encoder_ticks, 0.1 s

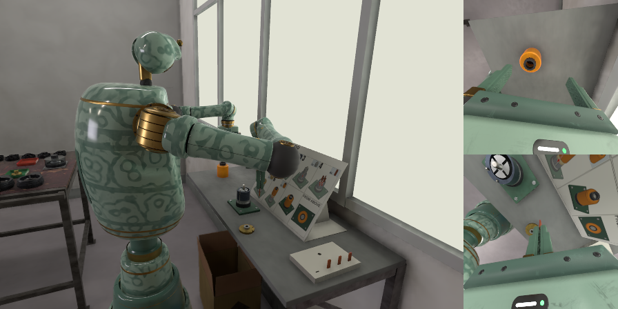R joints 80 31 -82 110 -139 114 -29, 419 -102 1012, 1 3 -100, 92 -38 0, 2. L joints 70 60 -61 84 116 -117 -48, 498 422 1020, 0 0 -100, 95 -31 0, 110. Torso joints 390. Base. Camera -45 -941 1404, 37 89 -28, 92 -38 1
2959,2406,1119,3295,463,3345,1723,2,2840,2726,1356,3006,3372,712,1504,110,390,0,0,2048

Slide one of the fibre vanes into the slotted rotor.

2997,2289,1093,3230,489,3337,1645,0,2840,2726,1356,3006,3373,712,1504,110,390,0,0,2048
